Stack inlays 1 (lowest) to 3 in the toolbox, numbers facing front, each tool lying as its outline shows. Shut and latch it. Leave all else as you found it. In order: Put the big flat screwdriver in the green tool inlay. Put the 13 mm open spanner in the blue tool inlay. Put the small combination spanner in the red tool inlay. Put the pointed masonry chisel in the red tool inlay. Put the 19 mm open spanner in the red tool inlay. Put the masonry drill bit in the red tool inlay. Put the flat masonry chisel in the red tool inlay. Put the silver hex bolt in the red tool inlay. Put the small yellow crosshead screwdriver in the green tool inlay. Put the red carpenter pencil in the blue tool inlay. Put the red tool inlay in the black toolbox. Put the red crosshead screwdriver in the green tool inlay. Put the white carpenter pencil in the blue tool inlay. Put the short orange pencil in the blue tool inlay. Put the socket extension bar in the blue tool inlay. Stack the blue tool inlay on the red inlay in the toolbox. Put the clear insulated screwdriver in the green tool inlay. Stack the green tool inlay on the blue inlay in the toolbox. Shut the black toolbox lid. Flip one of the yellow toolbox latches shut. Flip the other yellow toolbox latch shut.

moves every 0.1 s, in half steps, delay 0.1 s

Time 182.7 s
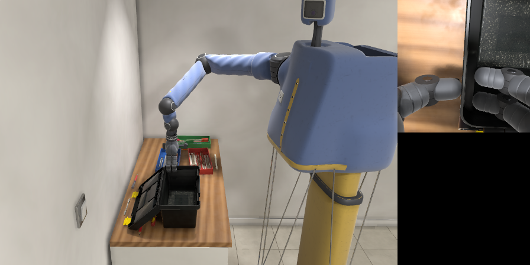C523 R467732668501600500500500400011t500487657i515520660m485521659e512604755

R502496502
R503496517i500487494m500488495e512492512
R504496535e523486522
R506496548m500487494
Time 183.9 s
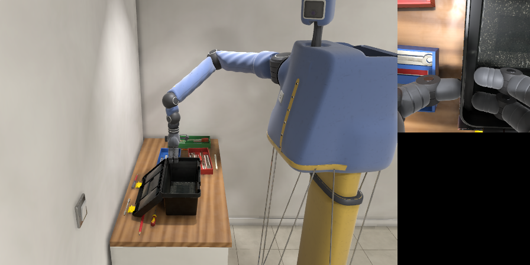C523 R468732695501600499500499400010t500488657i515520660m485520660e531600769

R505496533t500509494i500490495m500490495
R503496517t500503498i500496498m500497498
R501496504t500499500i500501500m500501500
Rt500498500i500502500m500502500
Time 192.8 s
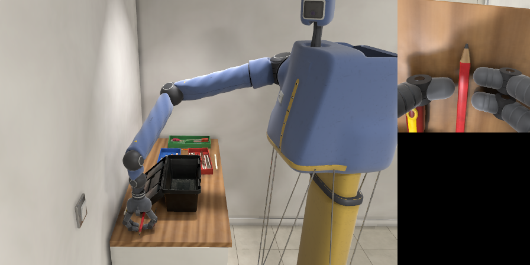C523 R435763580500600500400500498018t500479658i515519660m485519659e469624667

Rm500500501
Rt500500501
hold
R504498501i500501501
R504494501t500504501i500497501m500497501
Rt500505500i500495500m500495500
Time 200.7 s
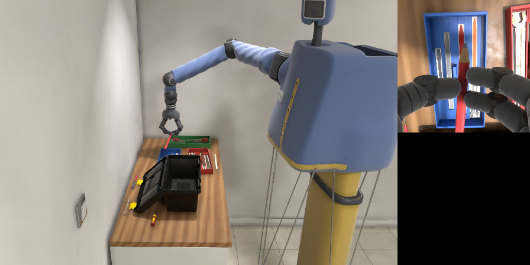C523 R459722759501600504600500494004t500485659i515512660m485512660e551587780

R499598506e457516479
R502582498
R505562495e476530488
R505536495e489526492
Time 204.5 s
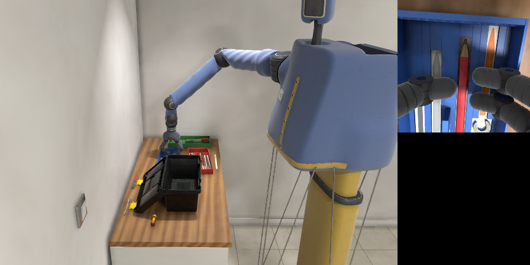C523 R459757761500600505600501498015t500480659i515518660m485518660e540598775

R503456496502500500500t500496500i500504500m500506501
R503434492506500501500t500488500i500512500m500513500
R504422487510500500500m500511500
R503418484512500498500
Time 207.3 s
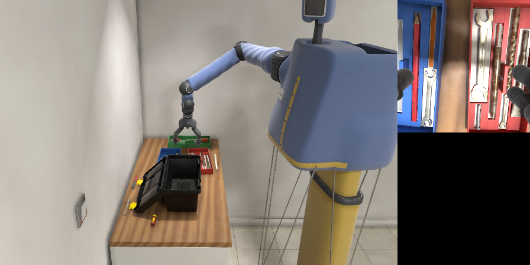C523 R491730750499600507600500505114t500428677i515565678m485565678e575589787

R591518477488494498500t500508499i500488500m500488500e573502510
R576532480490494498500t500508500i500488500m500488500e554506507
R547538488t500509500i500488500m500488500
R519536495t500509500i500488500m500488500
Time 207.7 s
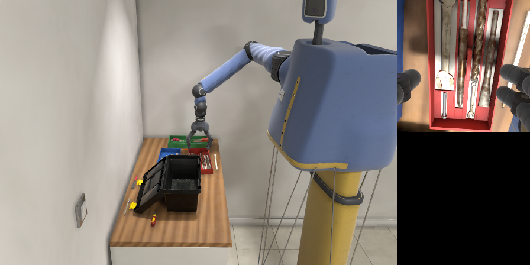C523 R506735746500600501600500509093t500436677i515552678m485552678e585590789

R506522499t500510500i500488500m500488500
Rt500510500i500488500m500488500
Rt500510500i500488500m500488500
Rt500512500i500488500m500488500
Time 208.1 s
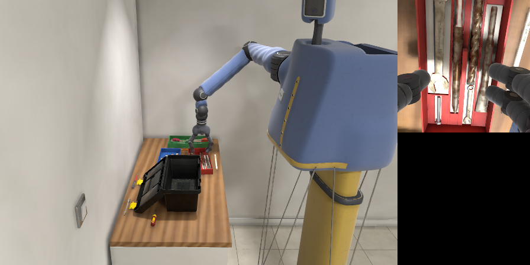C523 R507739746500600501600500509063t500450677i515536678m485536678e584590789

Rt500512500i500488500m500488500
Rt500512500i500489500m500489500
Rt500512500i500495500m500495500
Rt500512500i500496500m500496500
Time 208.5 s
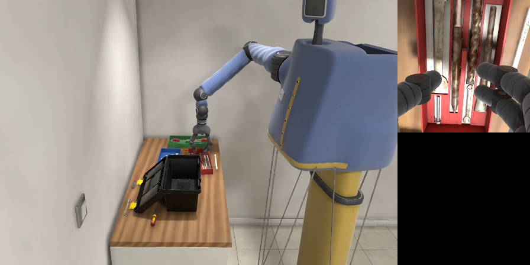C523 R508739746500600500600500509038t500463677i515524678m485524678e584590789

Rt500512500
Rt500504499i500495499m500495499
Rt500502500i500499500m500499500
Rt500504499i500497499m500497499
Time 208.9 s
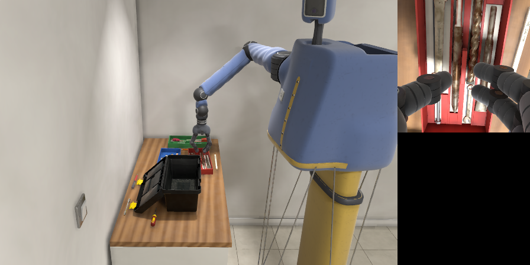C523 R507739746500600500600500509023t500474676i515520678m485520678e584590789

Rt500512497i500493498m500493498
Rt500501500i500501500m500501500
Rt500499501
hold
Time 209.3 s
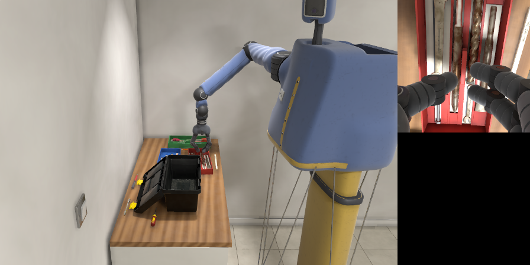C523 R507739746500600500600500509018t500478676i515519677m485519677e584590789

R503510496
R503526494
R503534494498500502500
R503536494
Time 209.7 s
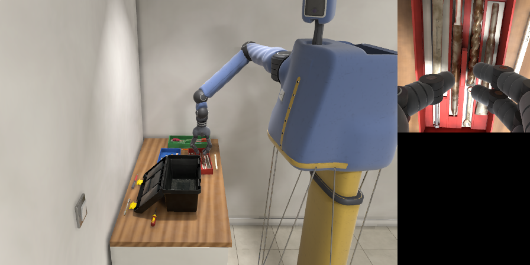C523 R508744745500600500600500509020t500477676i515521678m485520678e582590789

R503532496
R503524496
R504522499
R502520498
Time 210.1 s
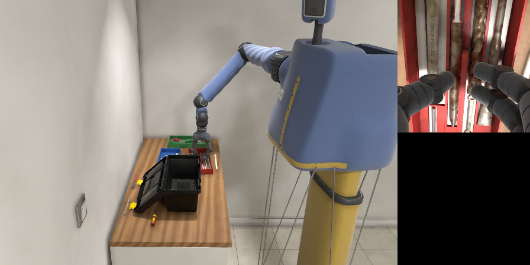C523 R508752745500600499600500509020t500477676i515521678m485520678e576592788

R500510498
hold
R504496499500502500500
Rt500505500i500496500m500496500
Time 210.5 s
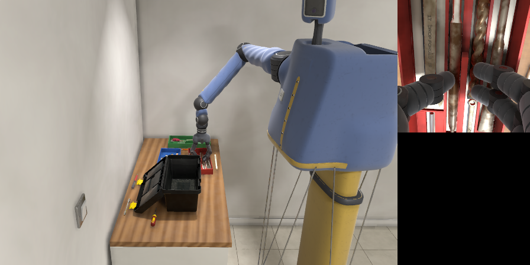C523 R508754745500600499600500508020t500477676i515521678m485520678e575592787

hold
Rt500505500i500496500m500496500
Rt500505500i500496500m500496500
Rt500505500i500496500m500496500
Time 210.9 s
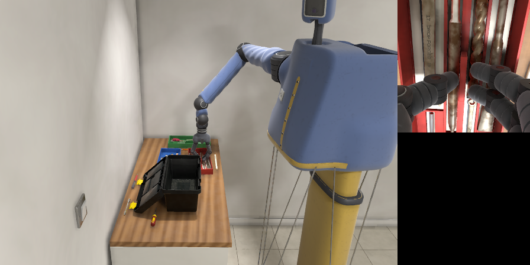C523 R508753745500600499600500508010t500483677i515516678m485516678e575592787

Rt500500501i500496500m500496500
Rt500499500i500496500m500496500
Ri500496500m500496500
Ri500495500m500499500
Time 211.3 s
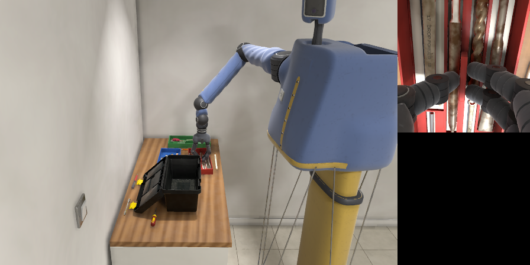C523 R508753745500600499600500508006t500483677i515512678m485512678e575592787

Rt500504498i500499499m500498499
Rt500514494i500492496m500491496
Rt500523489i500486493m500484493
R500494498t500526487i500482491m500481491
R502488498t500524488
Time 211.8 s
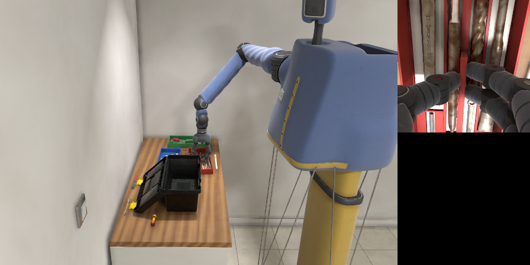C523 R508754745500600499600500508002t500486676i515511677m485511677e575592787

R502480498i500482491
R502470498
R503460496
R501452496
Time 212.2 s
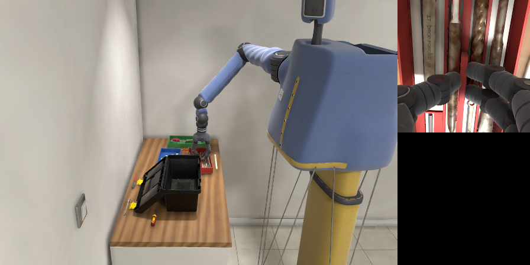C523 R508750745500600499600500508002t500486676i515511677m485511677e578591788

R500440498
R500444498
R500460498502500498500
R502478498
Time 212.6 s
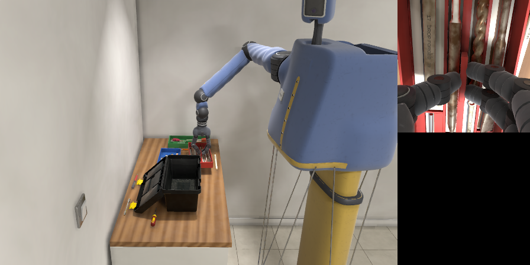C523 R508740745500600499600500508002t500486676i515511677m485511677e584590789

R500488498
hold
hold
R502468498
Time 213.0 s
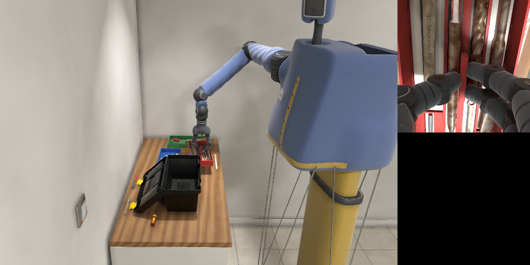C523 R508740745501600500600499508002t500486676i515511677m485511677e583590789

R502442498
R502420498
R503408496
R499402492500506500500
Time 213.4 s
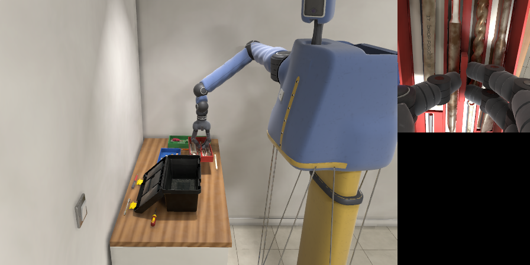C523 R508730745500600500600500508002t500486676i515511677m485511677e589589790

R498406486500512498500
R494426477500520498500
R493448470500528498500
R491470468500530498500
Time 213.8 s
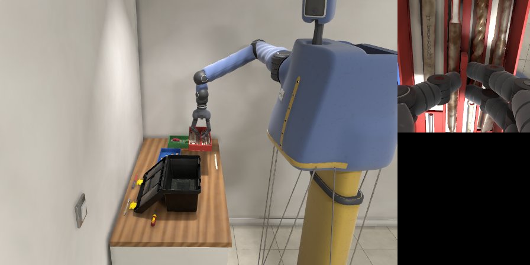C523 R507711741500600499600500496002t500486676i515511677m485511677e594587790

R491484468500530500500
R493492468500530500500
R495492467500530498500
R495490467500532498500
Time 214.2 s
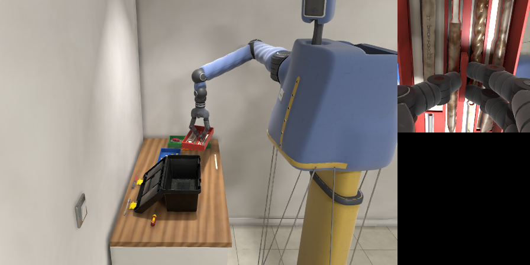C523 R504709735501600499596499472002t500486676i515511677m485511677e588587790

R494490466502532500500
R491492468502530500500
R493492468500530500500
R494490466498530500500
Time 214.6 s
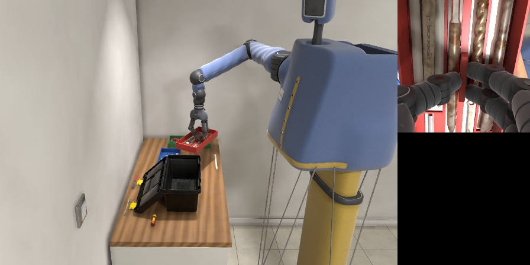C523 R502709728501600500587499450002t500486676i515511677m485511677e581588789

R494490466500530500500
R493490468500530500500
R493490468500530498500
R493490468500530498500
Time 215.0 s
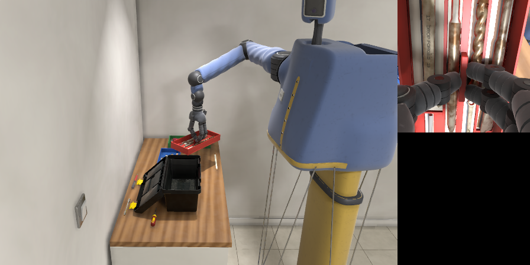C523 R500709721501600499572499431002t500486676i515511677m485511677e575588787

R494492466500530500500t500522489i500481491m500481491
R494492466500530500500
R495490469500530500500
R493490468500530500500
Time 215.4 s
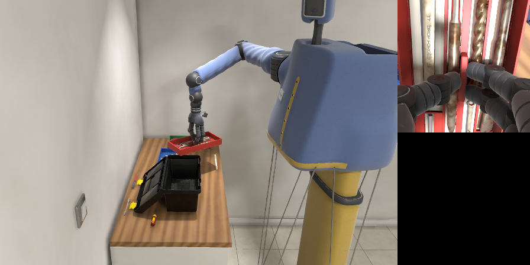C523 R498709714501600499554499416002t500486676i515511678m485511677e568589786

R493490468500530500500
R493490468500530498500
R494490466498532498500e469496493
R493490468498532500500e477494492
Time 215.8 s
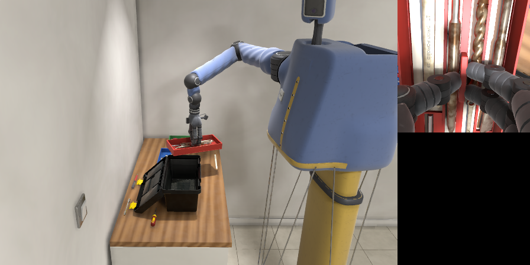C523 R496709708502600499533498406002t500486676i515511678m485511677e561589784

R492490466500530500500e473498491
R495492467500530500500e475500492
R493490468500530500500
R493490468500530500500
